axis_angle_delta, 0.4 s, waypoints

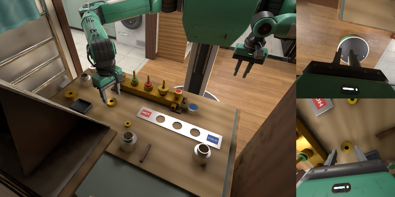R 610 -362 59, 0 1 -100, 91 -40 0, 59. L 380 140 118, 0 0 -100, -16 -99 0, 26. Camera 1075 -76 560, -69 -19 -70, -27 96 1

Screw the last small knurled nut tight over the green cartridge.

right position: 0.3 -0.4 -0.4; rotation: -0.07 -0.03 1.00 6.0
left position: 0.0 0.0 0.0
